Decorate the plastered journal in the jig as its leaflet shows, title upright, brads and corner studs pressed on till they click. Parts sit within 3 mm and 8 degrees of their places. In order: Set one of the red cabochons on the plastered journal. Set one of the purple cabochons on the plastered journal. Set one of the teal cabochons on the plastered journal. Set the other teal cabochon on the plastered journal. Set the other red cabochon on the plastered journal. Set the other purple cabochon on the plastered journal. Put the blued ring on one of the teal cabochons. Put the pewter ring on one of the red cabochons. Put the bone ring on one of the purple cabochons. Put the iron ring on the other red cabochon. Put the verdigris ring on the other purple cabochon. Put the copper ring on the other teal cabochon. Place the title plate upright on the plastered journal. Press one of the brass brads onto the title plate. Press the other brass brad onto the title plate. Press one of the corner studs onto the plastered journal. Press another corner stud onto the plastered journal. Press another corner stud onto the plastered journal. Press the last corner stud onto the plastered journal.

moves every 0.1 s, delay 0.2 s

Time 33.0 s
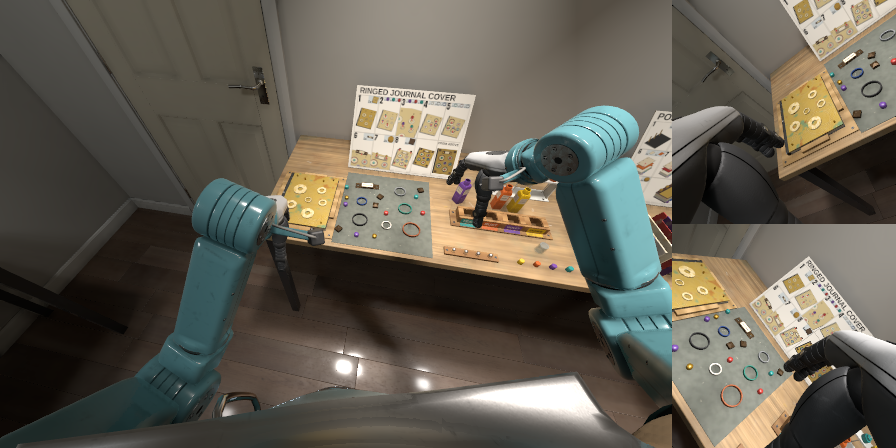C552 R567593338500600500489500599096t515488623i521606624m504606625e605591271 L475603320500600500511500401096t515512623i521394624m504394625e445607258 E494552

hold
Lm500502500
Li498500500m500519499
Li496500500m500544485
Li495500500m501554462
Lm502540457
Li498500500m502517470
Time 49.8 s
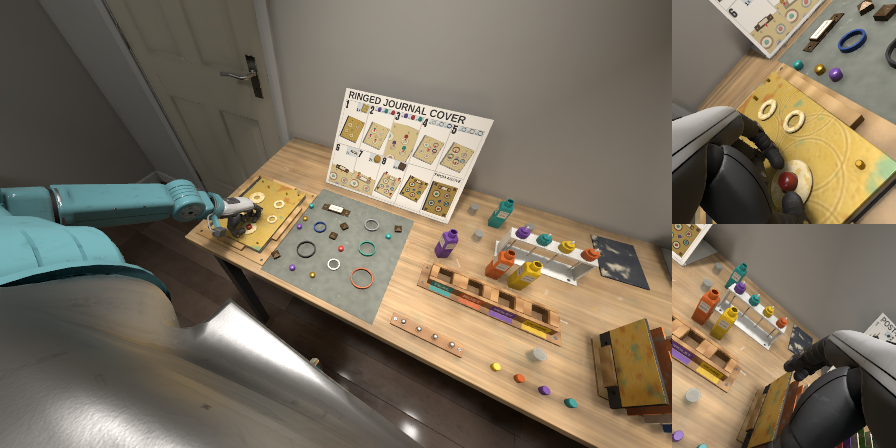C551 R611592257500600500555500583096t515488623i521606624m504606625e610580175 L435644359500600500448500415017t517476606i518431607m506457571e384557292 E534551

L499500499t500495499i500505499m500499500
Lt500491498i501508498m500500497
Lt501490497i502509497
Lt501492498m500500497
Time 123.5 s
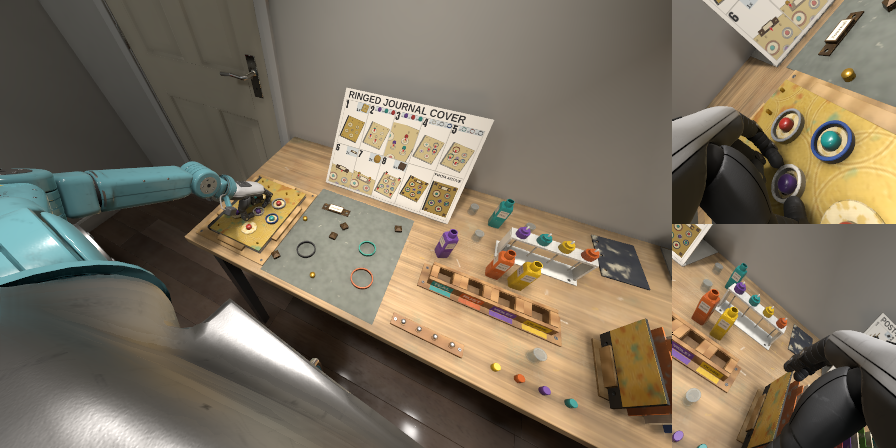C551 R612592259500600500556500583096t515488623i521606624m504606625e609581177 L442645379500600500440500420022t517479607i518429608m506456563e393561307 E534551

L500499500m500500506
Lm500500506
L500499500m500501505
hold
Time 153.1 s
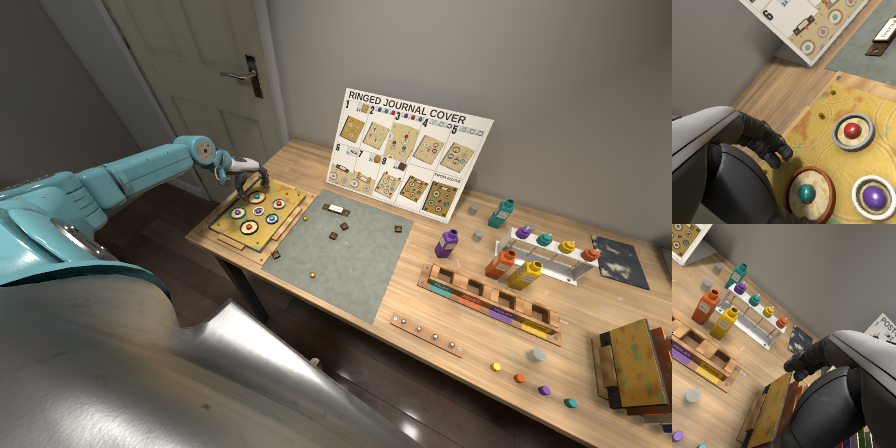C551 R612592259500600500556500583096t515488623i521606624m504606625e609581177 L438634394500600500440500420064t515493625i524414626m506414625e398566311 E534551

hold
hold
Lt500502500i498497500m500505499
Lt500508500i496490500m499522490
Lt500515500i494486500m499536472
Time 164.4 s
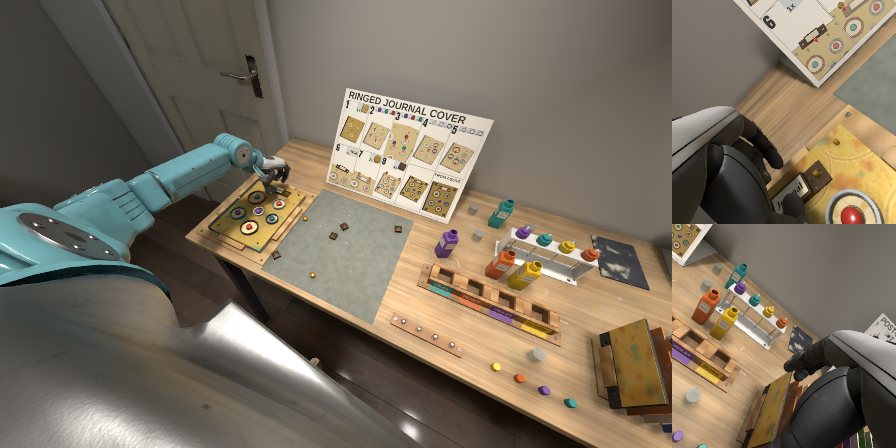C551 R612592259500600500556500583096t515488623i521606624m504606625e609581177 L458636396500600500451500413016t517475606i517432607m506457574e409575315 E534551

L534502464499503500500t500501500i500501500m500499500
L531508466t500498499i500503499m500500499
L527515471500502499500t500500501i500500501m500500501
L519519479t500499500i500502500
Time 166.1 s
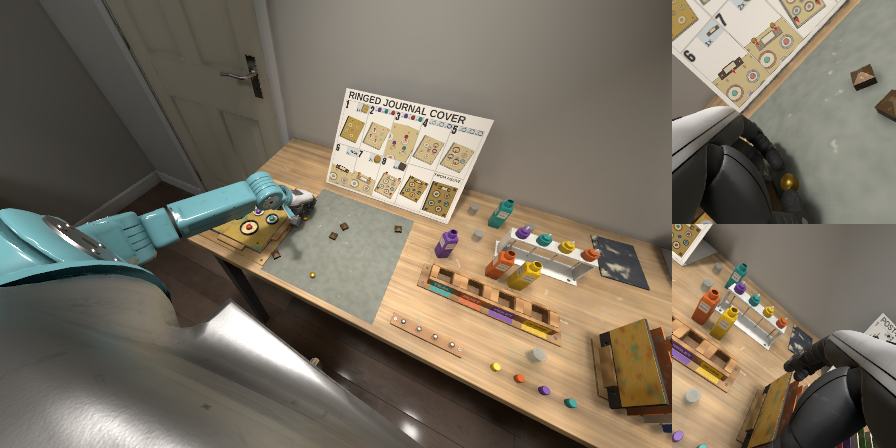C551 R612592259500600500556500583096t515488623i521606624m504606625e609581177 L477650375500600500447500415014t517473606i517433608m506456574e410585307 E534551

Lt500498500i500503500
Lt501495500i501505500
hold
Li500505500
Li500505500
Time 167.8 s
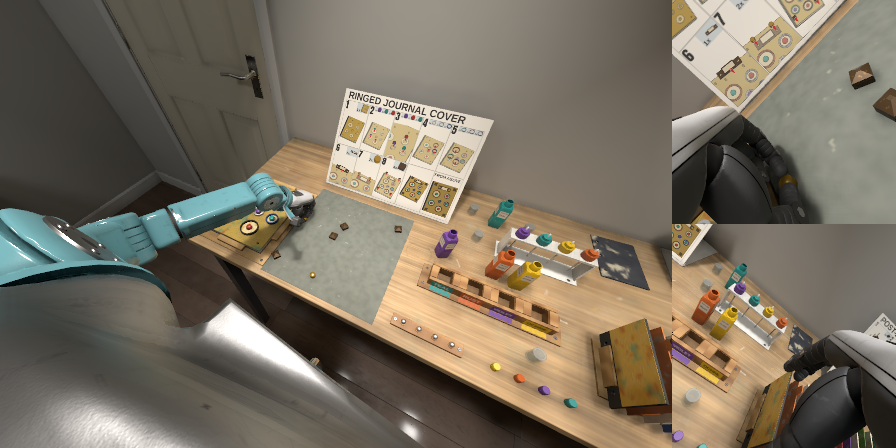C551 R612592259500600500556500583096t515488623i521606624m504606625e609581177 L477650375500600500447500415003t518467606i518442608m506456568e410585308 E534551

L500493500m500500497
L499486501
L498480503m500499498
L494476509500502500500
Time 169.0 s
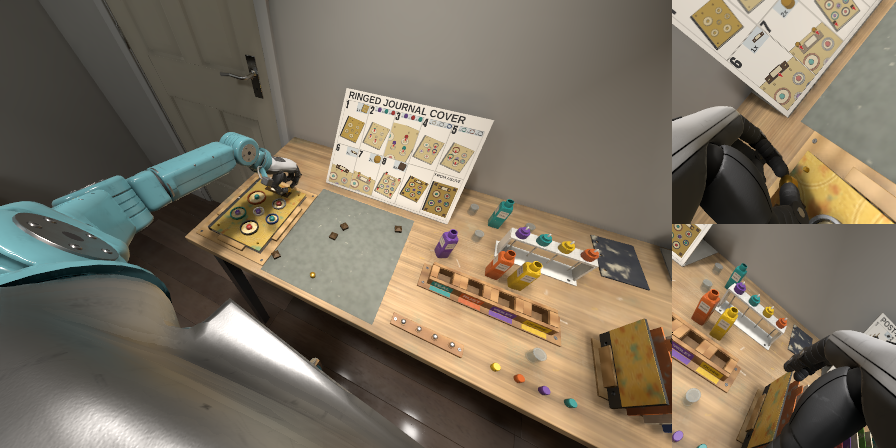C551 R612592259500600500556500583096t515488623i521606624m504606625e609581177 L463636396500600500433500425003t518467606i518442609m506455563e412575318 E534551

L498505503t501486492i502515490
hold
hold
Lt502486492
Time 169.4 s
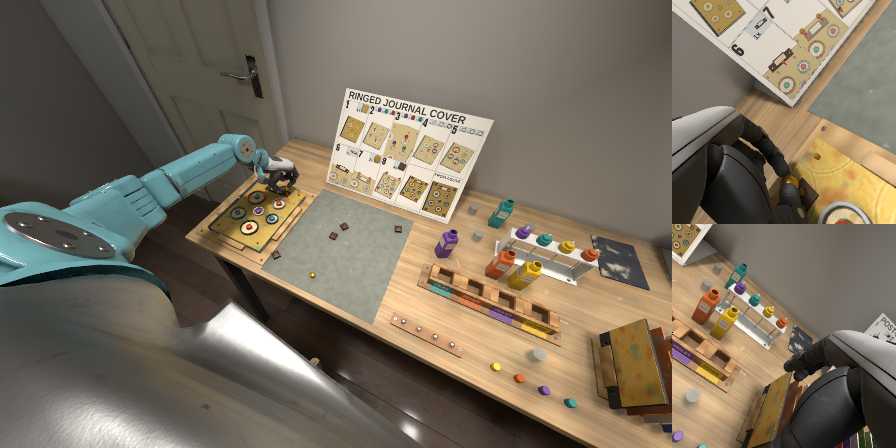C551 R612592259500600500556500583096t515488623i521606624m504606625e609581177 L461639398500600500433500426003t518467607i519442609m506455563e414576318 E534551

hold
L499505500
L498510499
L499512499
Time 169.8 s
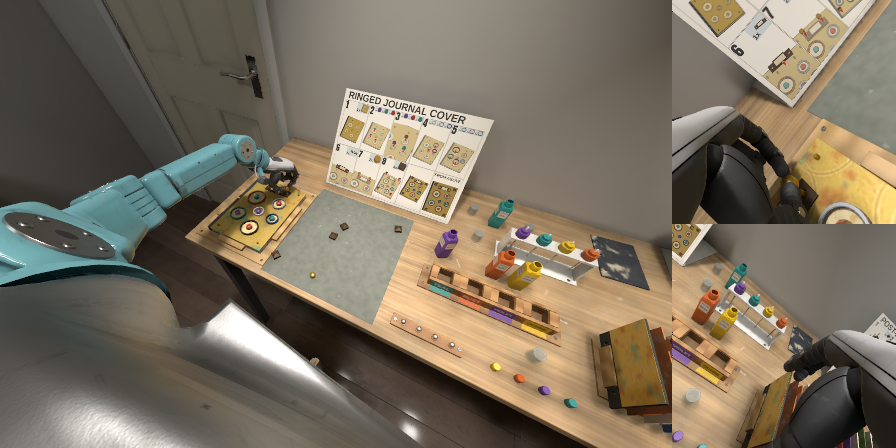C551 R612592259500600500556500583096t515488623i521606624m504606625e609581177 L461639398500600500433500426003t519467607i519442609m506455563e414576318 E534551

L499510500
L500506500
hold
hold
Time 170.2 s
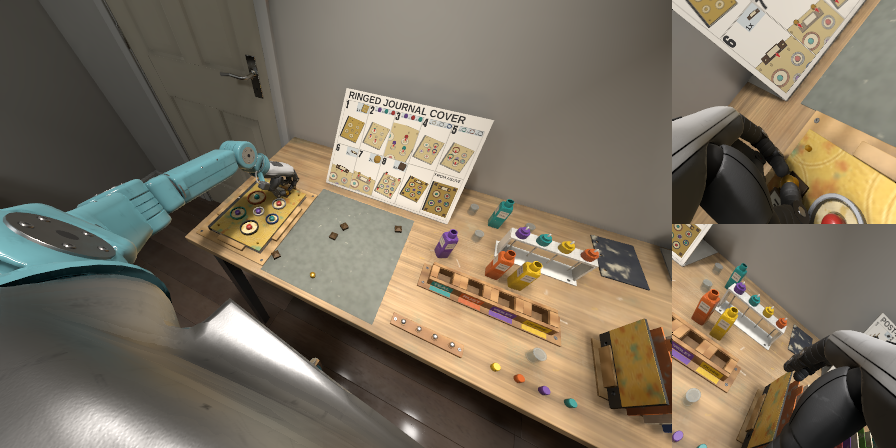C551 R612592259500600500556500583096t515488623i521606624m504606625e609581177 L461643398500600500433500426003t519467607i519442609m506455563e416578318 E534551

L500501500
hold
L500503500
L500506500
L500510500
L500513500
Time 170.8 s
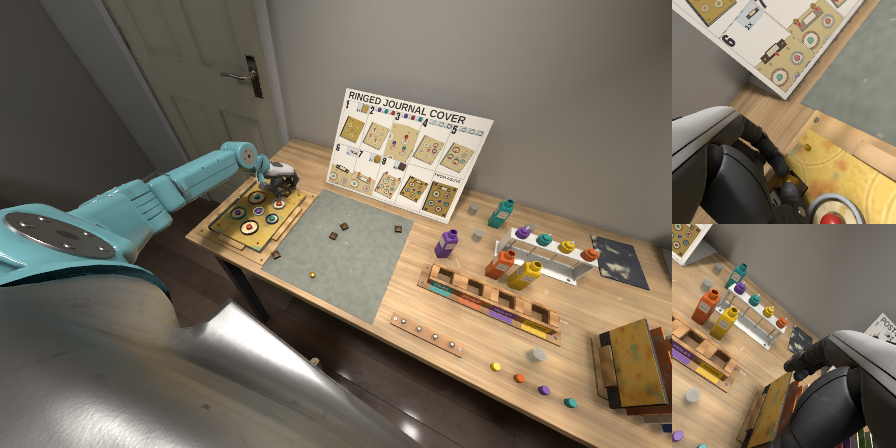C551 R611592257500600500555500584096t515488623i521606624m504606625e610580175 L458643394500600500434500425003t519467606i519442608m506455563e414578313 E534551

L500515499
hold
L500511500
L500507500i502515492
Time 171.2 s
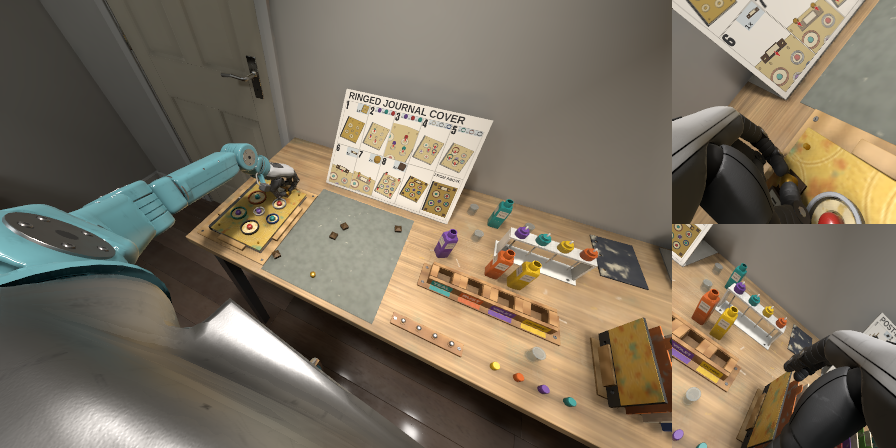C551 R611592257500600500555500583096t515488623i521606624m504606625e610581176 L458644395501600501434501425004t519467605i519442608m506455563e415579314 E534551

L500503500
L501499500
L501498500
hold
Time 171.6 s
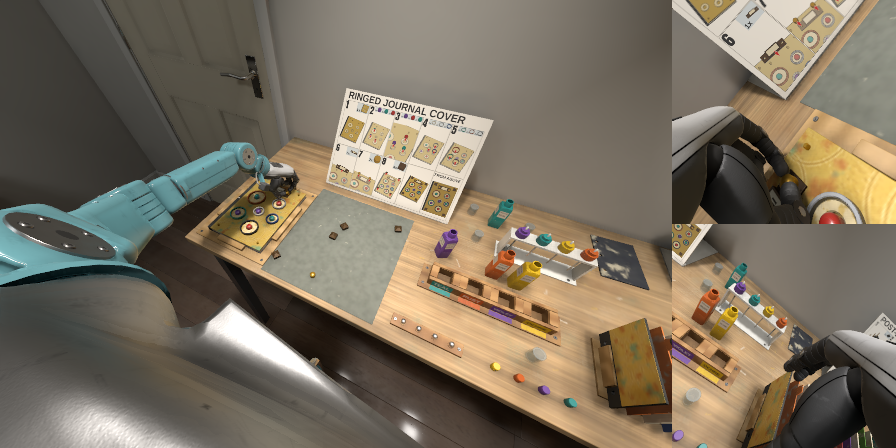C551 R611592257500600500555500583096t515488623i521606624m504606625e610581175 L458643394500600500434500425003t519467606i519442608m506455563e414578313 E534551

hold
Lt500489494i501511493
Lt500496498i500504498
Lt501501500i501500500
Lt501502500i501499500
L500499500t500503500i500498500
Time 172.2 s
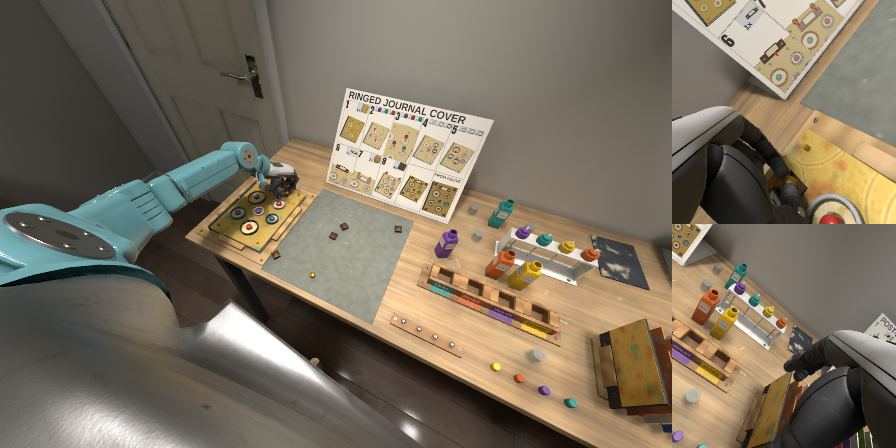C551 R612592259500600500556500583096t515488623i521606624m504606625e609581177 L461643398500600500433500426004t519467607i519442609m506455563e416578318 E534551

Lt500503500i500497500
Lt499505500i499493499m500501505
Lt499502500m500502507
Lm500501507
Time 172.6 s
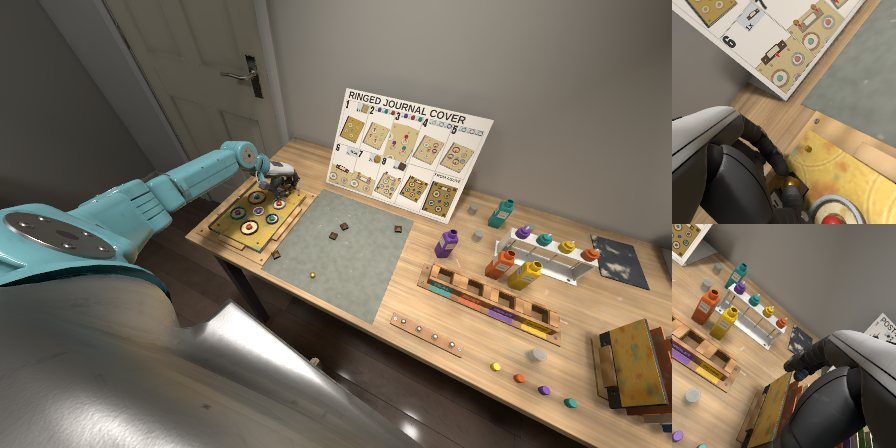C551 R612592259500600500556500583096t515488623i521606624m504606625e609581177 L461643398500600500433500426010t519471607i519438609m506456564e416578318 E534551

Li499499500m500500506
hold
Lt499500500m500500503
hold
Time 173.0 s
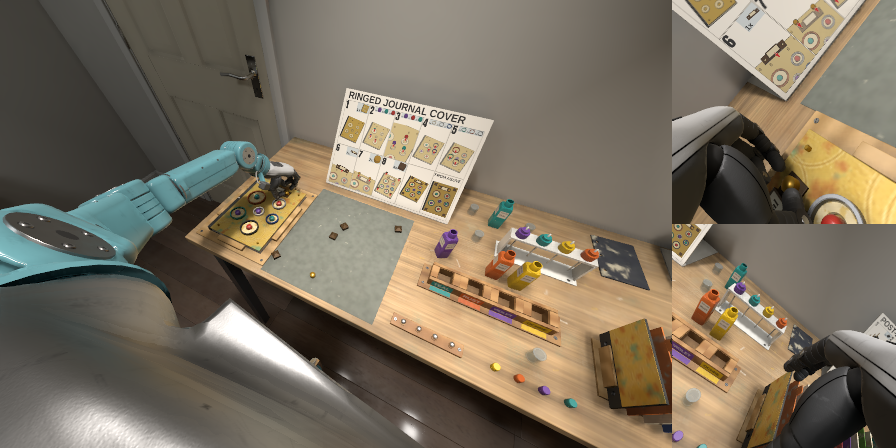C551 R612592259500600500556500583096t515488623i521606624m504606625e609581177 L461643398500600500433500426012t518472607i517434608m506457573e416578318 E534551

hold
L500496500
L500491500
L500487498
L502485494t500501500i500499500
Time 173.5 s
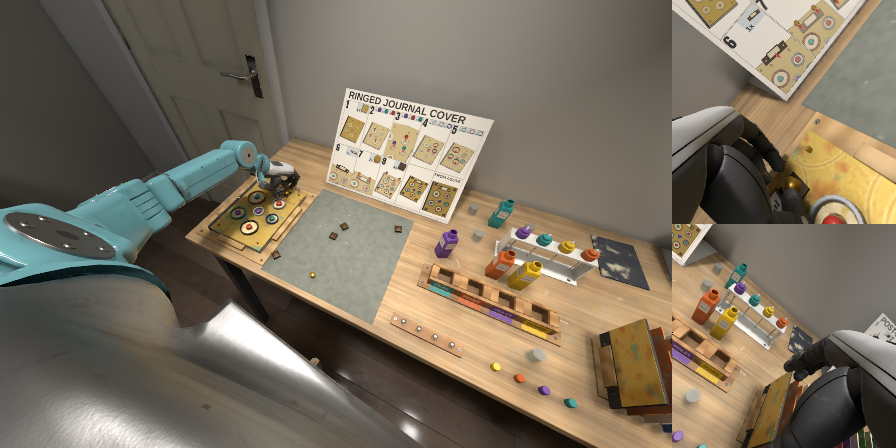C551 R612592259500600500556500583096t515488623i521606624m504606625e609581177 L461642398500600500433500426012t517472607i517434608m506457574e415577318 E534551

L506485483
L510487471
L514490460
L517493453
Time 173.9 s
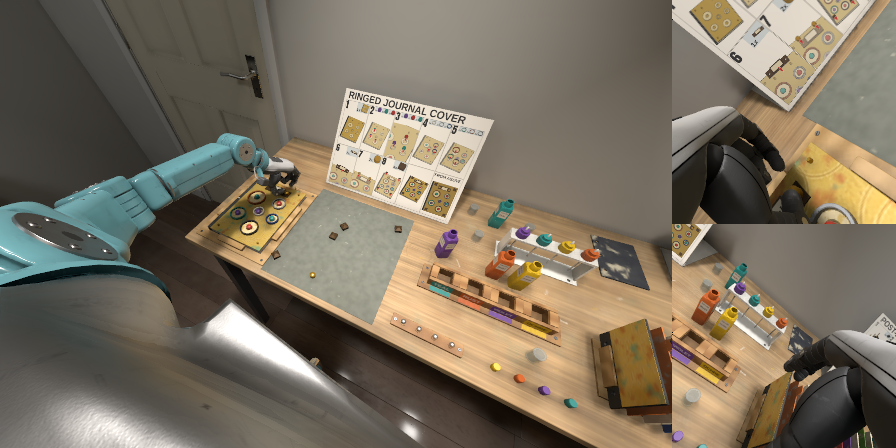C551 R612592259500600500556500583096t515488623i521606624m504606625e609581177 L463636391500600500433500426013t517473607i517434608m506457574e408574315 E534551

L518496449e478485488
L518498449
L518499449
L518501450
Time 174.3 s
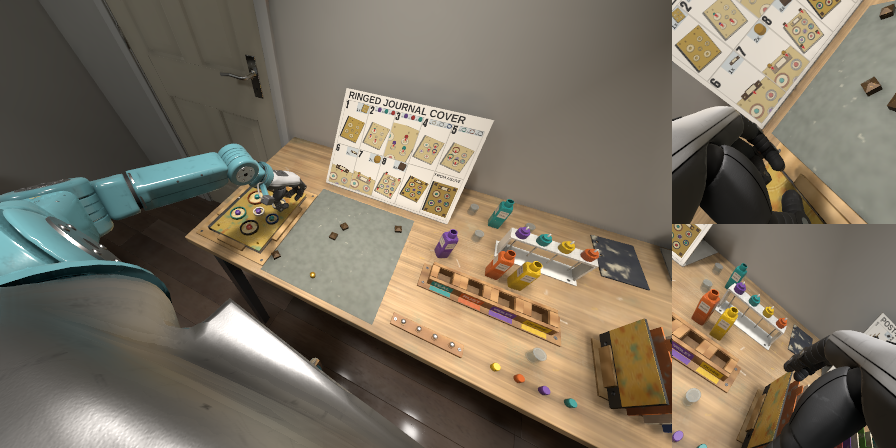C551 R612592259500600500556500583096t515488623i521606624m504606625e609581177 L470634371500600501433500426013t517473607i517434608m506457574e398568310 E534551

L518502450
L518504450
L517507450
L517510451
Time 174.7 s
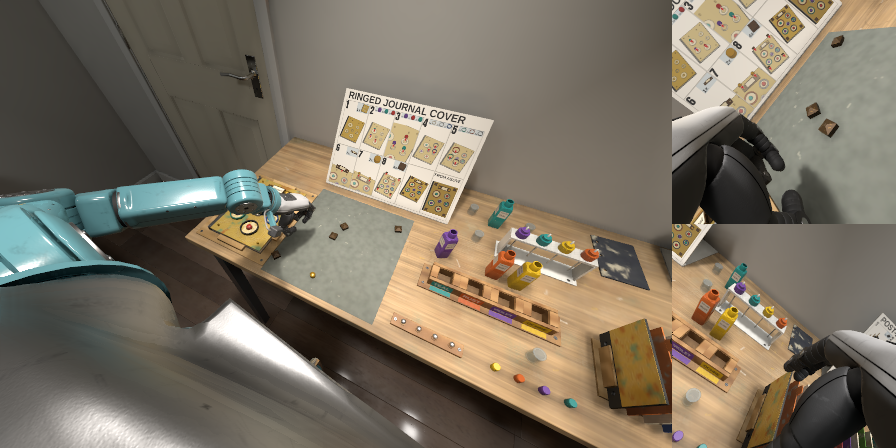C551 R612592259500600500556500583096t515488623i521606624m504606625e609581177 L478634350500600501433500426013t517473607i517434608m506457574e395571304 E534551

L516513455
L514516461
L510518473
L505516485
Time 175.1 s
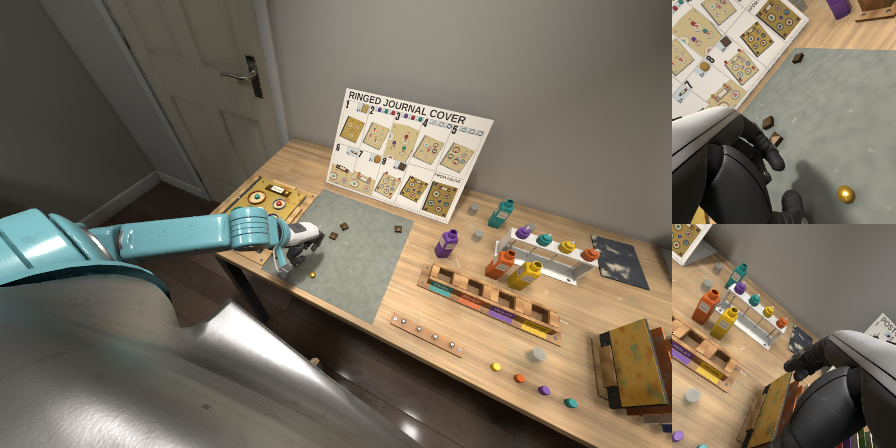C551 R612592259500600500556500583096t515488623i521606624m504606625e609581177 L484639331500600500433500426013t517473607i517434608m506457574e397581296 E534551

L502510494
hold
hold
hold
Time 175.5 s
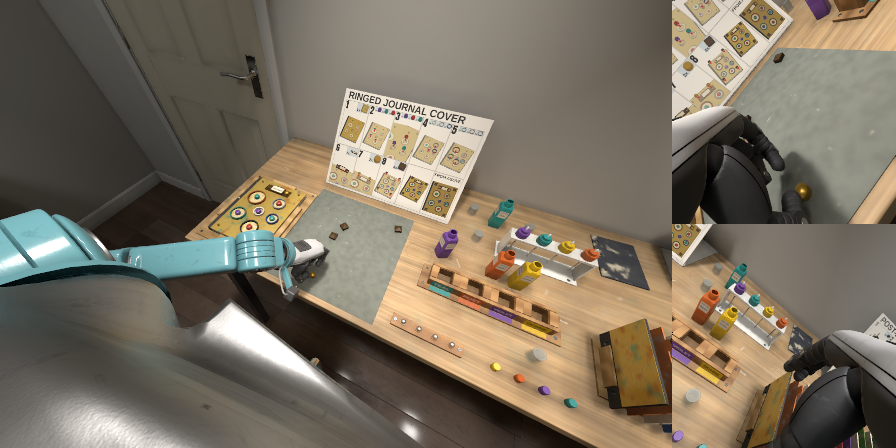C551 R612592259500600500556500583096t515488623i521606624m504606625e609581177 L485644327500600500433500426013t517473607i517434608m506457574e398585293 E534551

L499507500
L498513499
L499515499
L500513499
L500508500
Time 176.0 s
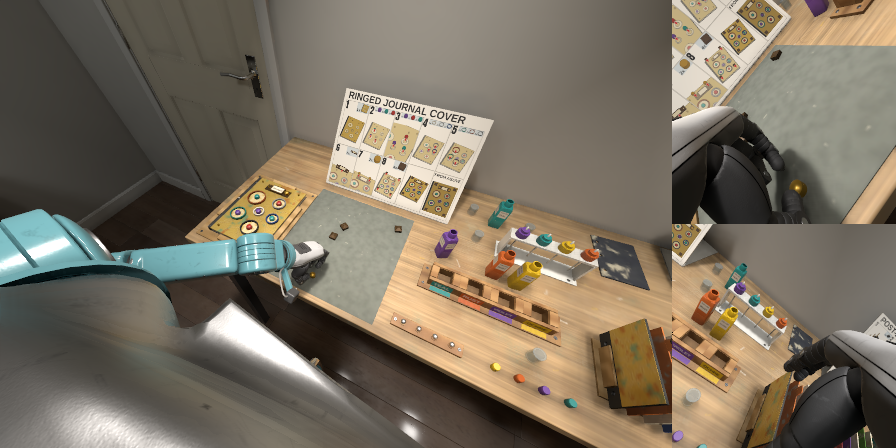C551 R612592259500600500556500583096t515488623i521606624m504606625e609581177 L485647327500600500433500426013t517473607i517434608m506457574e399586291 E534551

hold
hold
Lt500497500i500503500
Lt500495500i500505500
Li501505500
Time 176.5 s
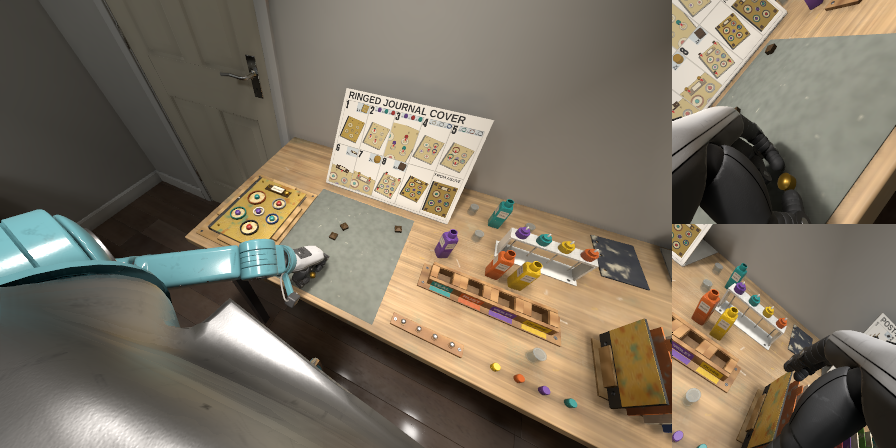C551 R612592259500600500556500583096t515488623i521606624m504606625e609581177 L485650327500600500433500426013t517473607i517434608m506457574e399587290 E534551

Li501505500
Lt501498500i501505500
Lt500498500i500505500
Lt500497500
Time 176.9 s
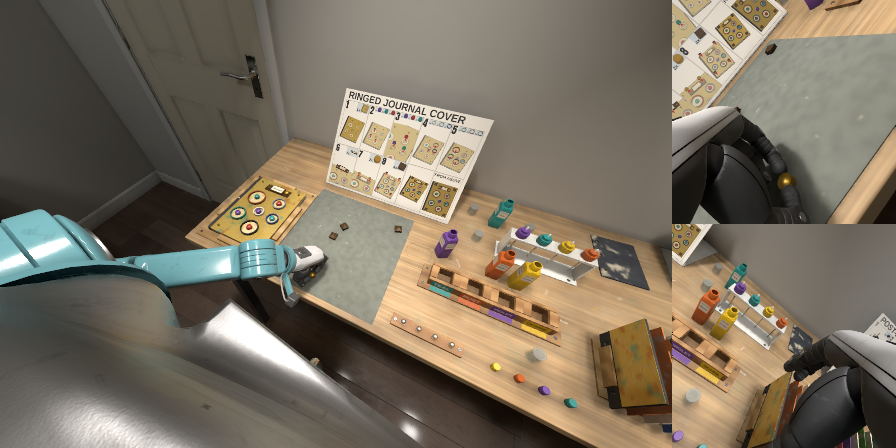C551 R612592259500600500556500583096t515488623i521606624m504606625e609581177 L485650327500600500433500426005t517468607i518440608m506457574e399587290 E534551

Lt501497497i501505497m500500499
Lt501492495i502509494m500500497
Lt501487492i503513491
Lt500489494i502511493m500500497
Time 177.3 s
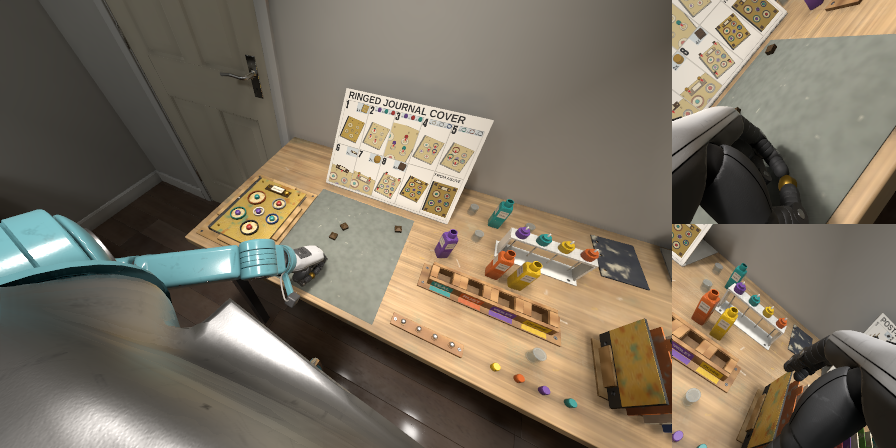C551 R612592259500600500556500583096t515488623i521606624m504606625e609581177 L485650327500600500433500426003t518467606i518442608m506457574e399587291 E534551

Lt500494496i502508495m500500497
Lt500496497i501506496m500500497
Lm500500497
Lm500500497
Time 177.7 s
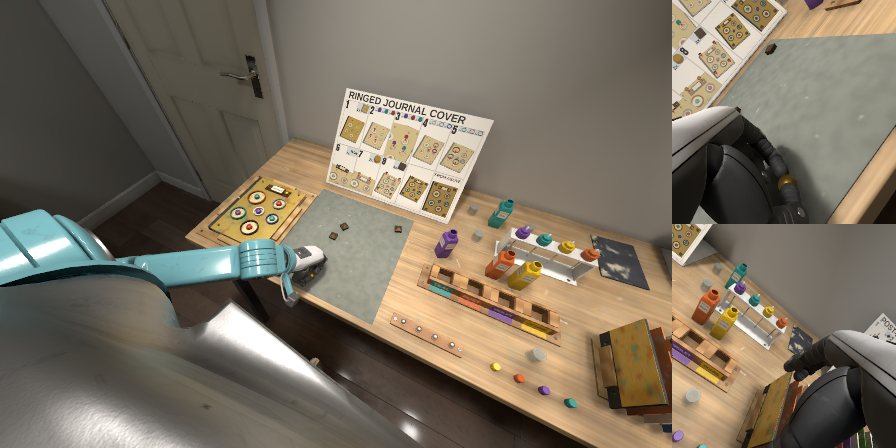C551 R612592259500600500556500583096t515488623i521606624m504606625e609581177 L485650327500600500433500426003t518467606i518442608m507457569e399587290 E534551

Lm500500497
L500497500
L500491500m500499497
L498484504
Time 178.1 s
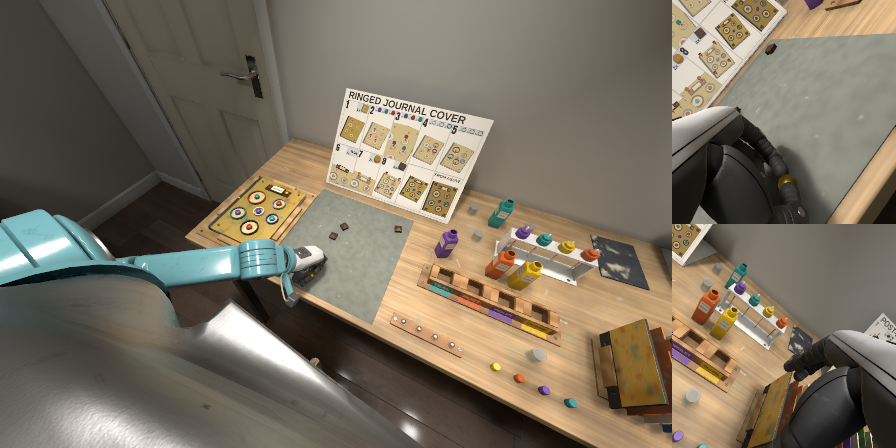C551 R612592259500600500556500583096t515488623i521606624m504606625e609581177 L485650327500600500433500426003t518467606i518442608m507457566e399587291 E534551

L494478512
L488477524
L482479537
L477484546
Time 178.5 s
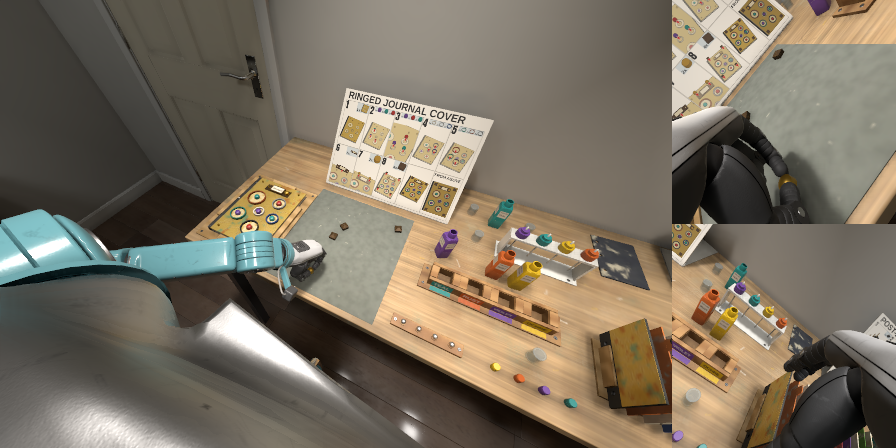C551 R612592259500600500556500583096t515488623i521606624m504606625e609581177 L483643330500600500433500426003t518467606i518442608m507456563e396581295 E534551

L475487549
L475491550i501507496m500499499
L474493551t499494497i502509495
L474495551t499493496i502510494
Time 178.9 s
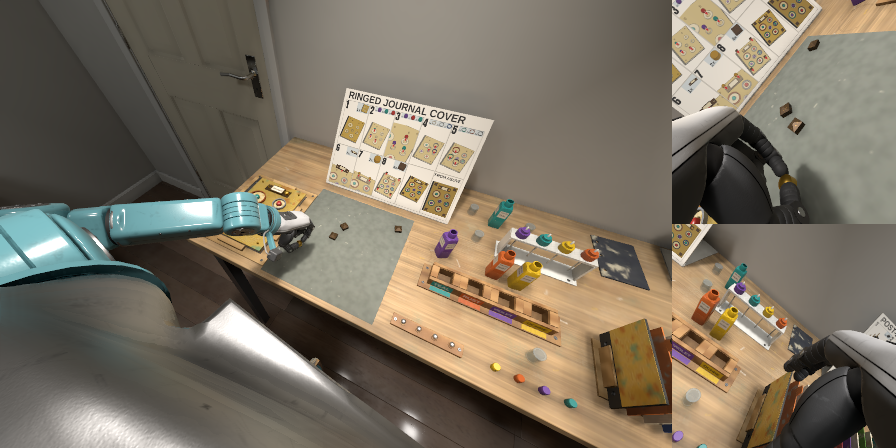C551 R612592259500600500556500583096t515488623i521606624m504606625e609581177 L474636349500600500433500426003t518467606i518442608m507456563e393566304 E534551

L474496551t499491495i502511493
L474498551t500490494i502512492
L474499551t500488493i503514491
L475501550
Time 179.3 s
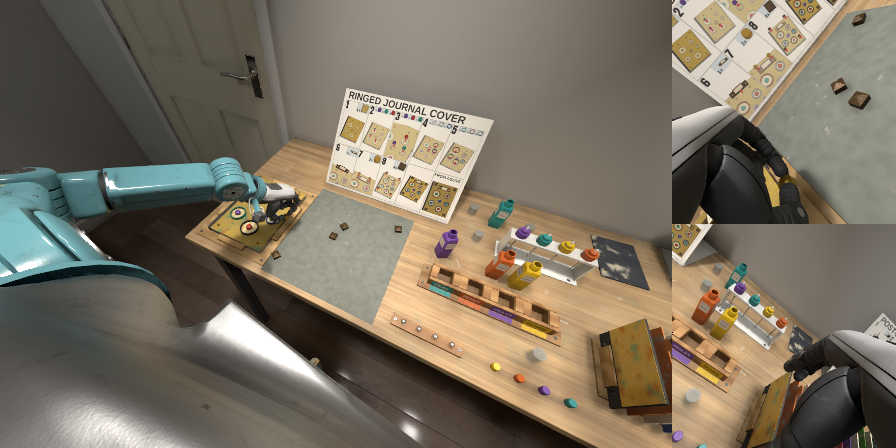C551 R612592259500600500556500583096t515488623i521606624m504606625e609581177 L463634370500600500433500426004t518467606i518442608m507455562e395561310 E534551

L474502550
L475504549
L476507547
L481509538
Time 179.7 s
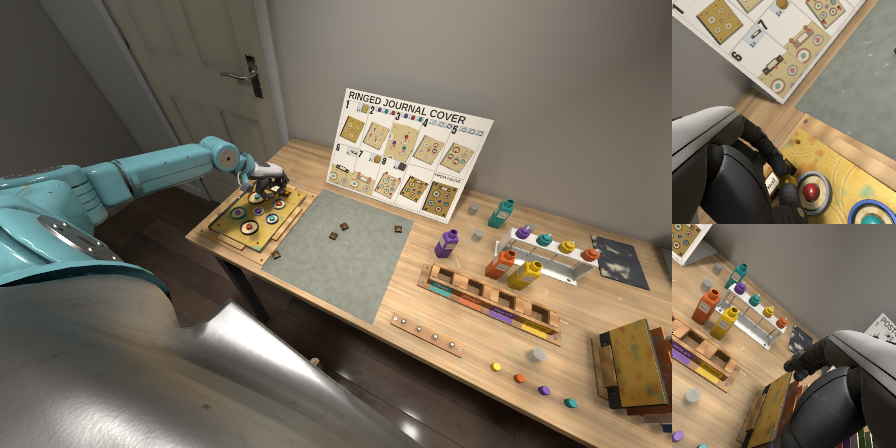C551 R612592259500600500556500583096t515488623i521606624m504606625e609581177 L453635392501600499433500426004t518467606i519442608m507455562e404569315 E534551

L487510526
L492509514
L496505506
Lt501490495i502512493
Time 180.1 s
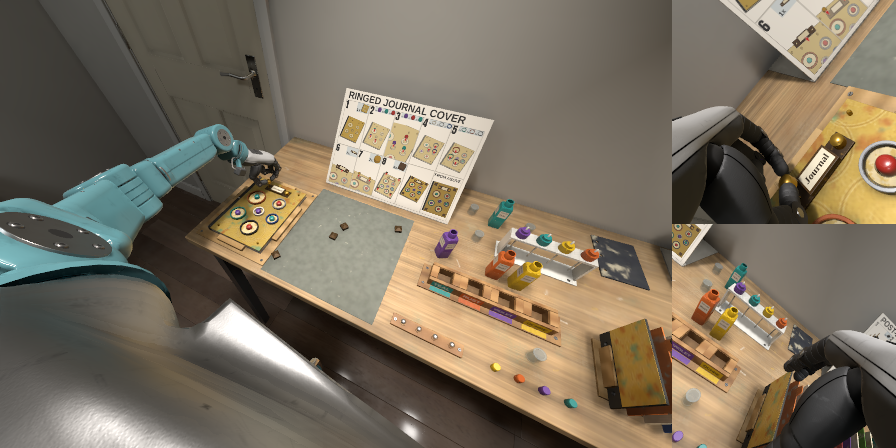C551 R612592259500600500556500583096t515488623i521606624m504606625e609581177 L446638406501600499433500426004t518467606i519442608m507455562e416573322 E534551

Lt500495497i501508495
Lt500497498i500507496
L500502500
L499507499
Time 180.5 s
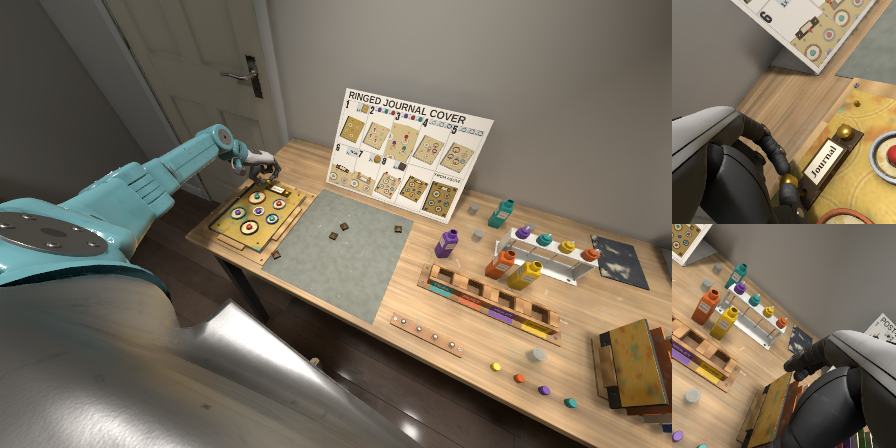C551 R612592259500600500556500583096t515488623i521606624m504606625e609581177 L445639407500600500433500426004t518467606i520442608m507455562e417573322 E534551

L499511498
L499512499
L499511499
L500506500
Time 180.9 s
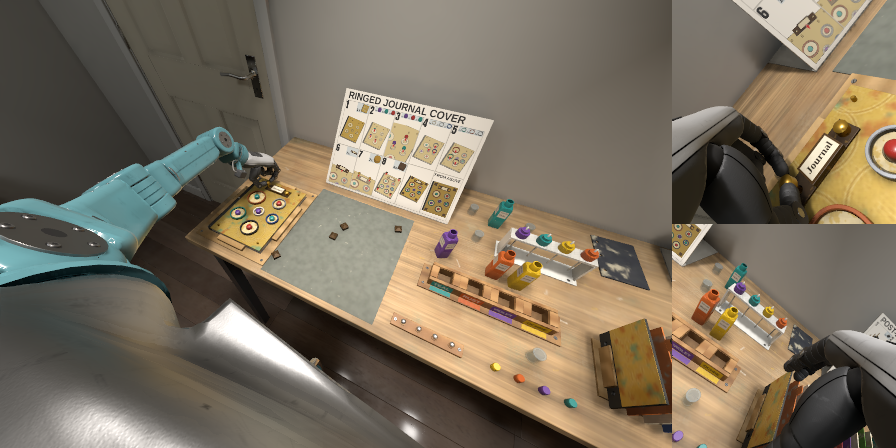C551 R612592259500600500556500583096t515488623i521606624m504606625e609581177 L445642406500600500433500426004t518467606i519442608m507455562e419575322 E534551

hold
Lt500495497i501508495
Lt500496498i501507496
Lt500494497i501509495
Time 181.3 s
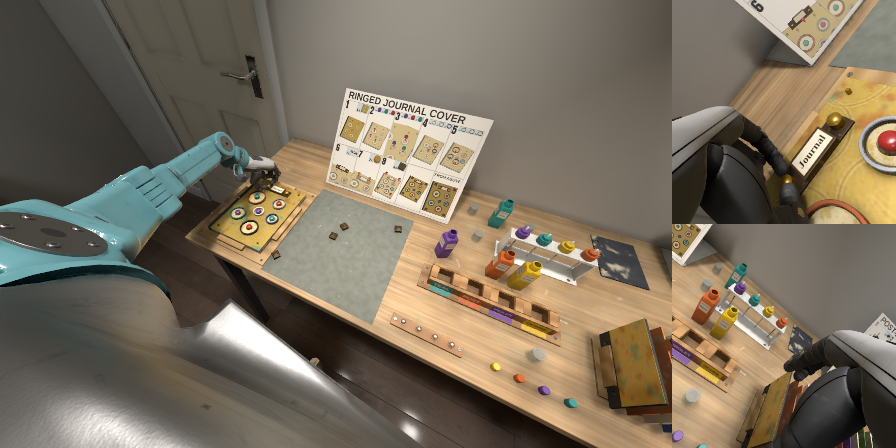C551 R611592257500600500555500583096t515488623i521606624m504606625e610580175 L442643401500600500434500425004t518467606i519442608m507455562e418575317 E534551

L500503500t500492496i502511494
L500507500t500491495i502512493
L500510500t501489494i503513492
L500514499i503514491
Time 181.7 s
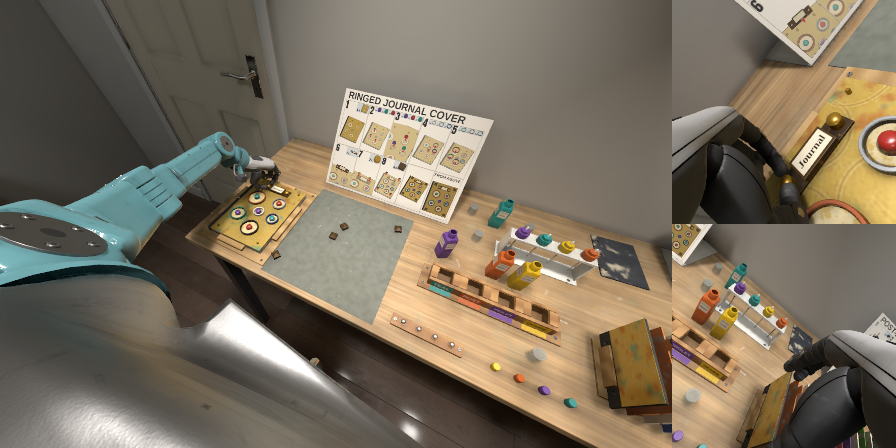C551 R611592257500600500555500584096t515488623i521606624m504606625e610580175 L442643401500600500434500425004t518467606i519442608m507455562e419575317 E534551

L500515499t500489494
Lt501488494i503513493
L500511499
L500507499
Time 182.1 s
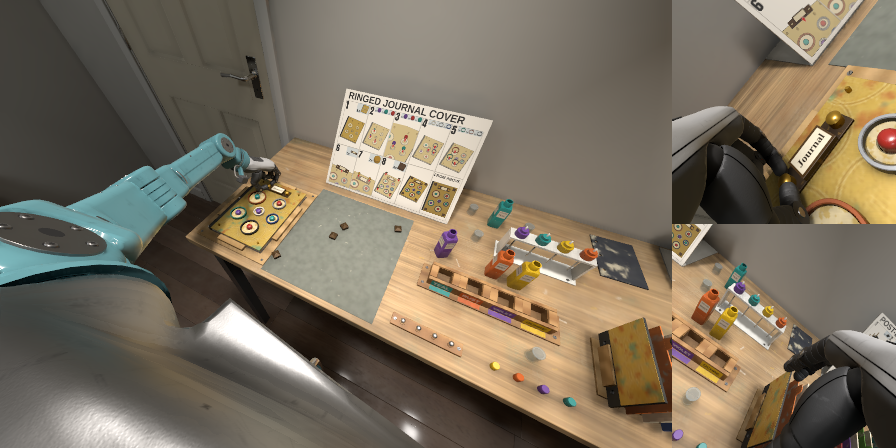C551 R611592257500600500555500583096t515488623i521606624m504606625e610581175 L442644402501600501435501424004t519467605i519441607m507455562e420575319 E534551

L500503499
L500500499
L500498499
hold
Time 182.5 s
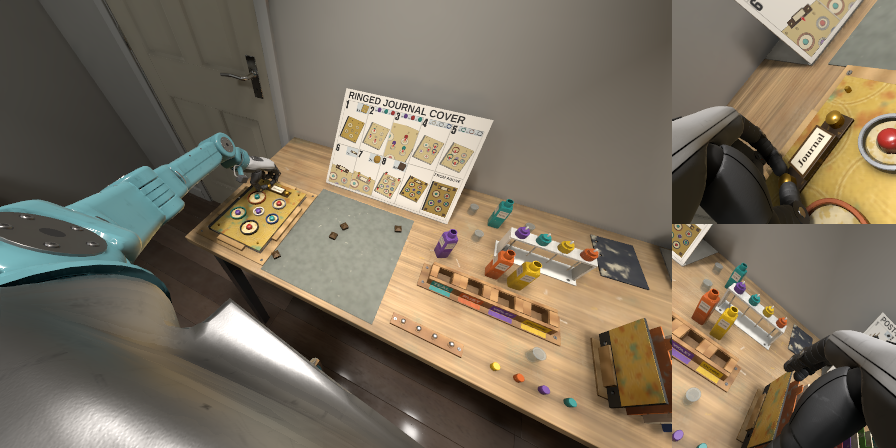C551 R611592257500600500555500583096t515488623i521606624m504606625e610581175 L442644402500600500434500425004t519467606i518441607m507455562e418575318 E534551

hold
Lt500489494i502512493
Lt501488493i503513492
Lt501491495i502510494
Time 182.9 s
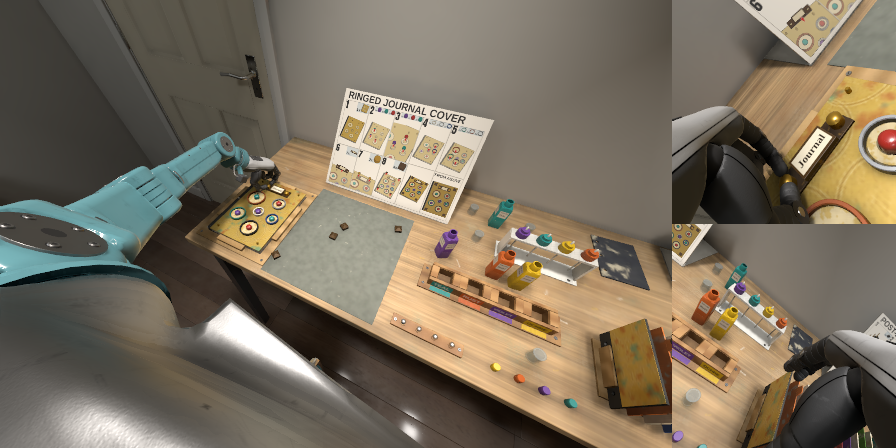C551 R612592259500600500556500583096t515488623i521606624m504606625e609581177 L445644406500600500433500426004t518467606i518442608m507455562e419575322 E534551

Lt500497498i501504498
Lt500501500i500499500
Lt500502500
Lt500503500i500498500
Lt500503500i500497500
Lt500504501i499494500m500501503
Lt499502500m500501506
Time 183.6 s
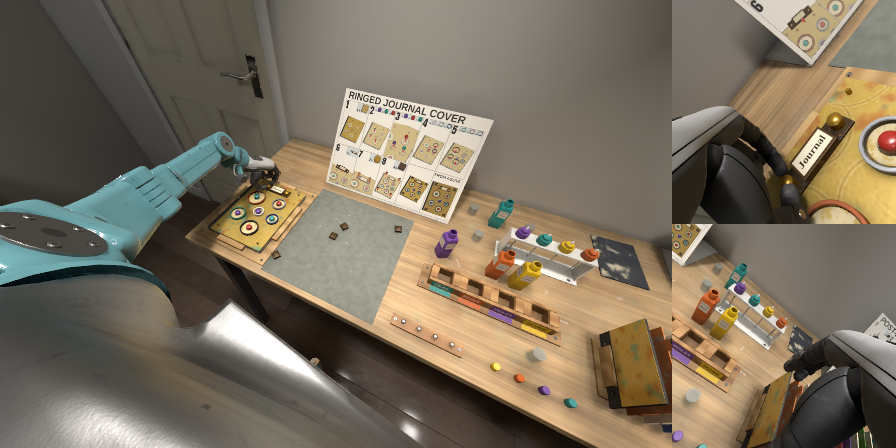C551 R612592259500600500556500583096t515488623i521606624m504606625e609581177 L445644406500600500433500426007t518469606i518440608m507455562e419575322 E534551

hold
Lm500500506
Lm500500506
hold
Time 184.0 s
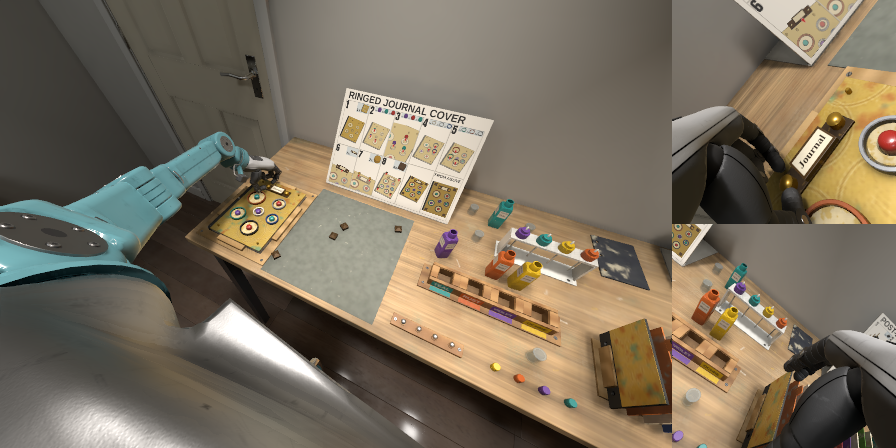C551 R612592259500600500556500583096t515488623i521606624m504606625e609581177 L445644406500600500433500426012t518472606i517435608m507456568e419575322 E534551

Lm500500503
hold
hold
L500496500
L501491500
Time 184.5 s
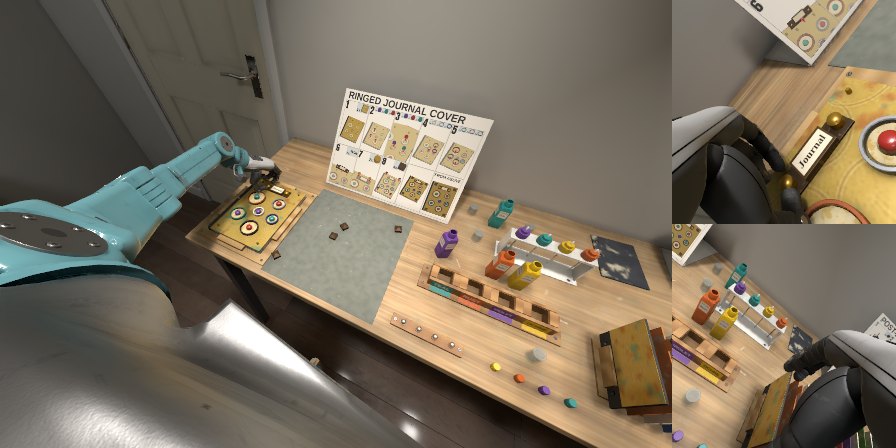C551 R612592259500600500556500583096t515488623i521606624m504606625e609581177 L445644406500600500433500426012t517472606i517434608m507456574e419575322 E534551

L502487499
L506485498t500503500i500498499
L517486494500499500500t500504500i500496499
L530488488500498500500
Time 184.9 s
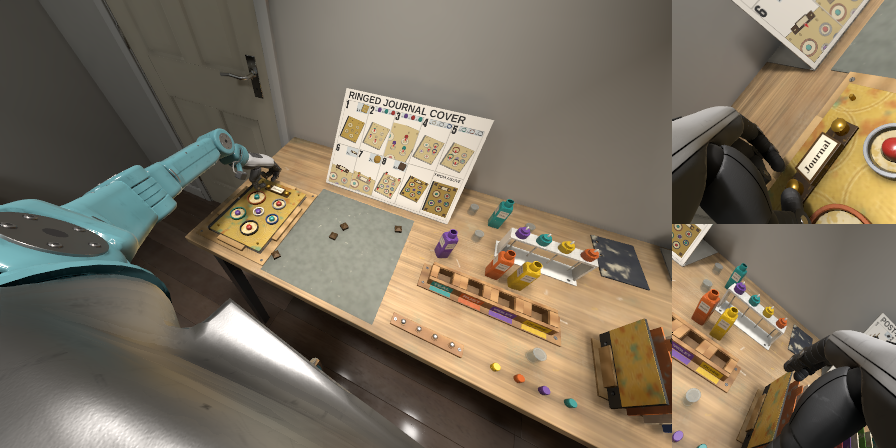C551 R612592259500600500556500583096t515488623i521606624m504606625e609581177 L446640406500600500433500426012t517472606i517434608m507456574e416574321 E534551

L541492483500495500500i500498500
L547493481500493500500
L550495480500491499500
L550496480499490499500
